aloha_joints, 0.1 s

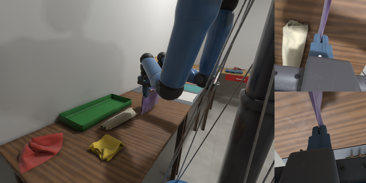R joints 18 -3 115 1 -110 -107, 404 -313 147, 4 1 -100, 100 1 4, 2. L joints -45 14 94 4 -100 -45, 403 -122 150, 5 -14 -99, -100 0 -5, 2. Torso joints 765. Base. Camera -2 626 456, 50 -80 -32, -84 -54 4
[-0.778, 0.243, 1.647, 0.063, -1.754, -0.783, 0.03, 0.306, -0.044, 1.999, 0.020, -1.915, -1.875, 0.02, 0.765, 0.000, 0.000, 0.000]

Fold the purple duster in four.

[-0.731, 0.217, 1.684, 0.053, -1.787, -0.823, 0.05, 0.221, -0.048, 2.003, 0.019, -1.912, -1.790, 0.00, 0.765, 0.000, 0.000, 0.000]
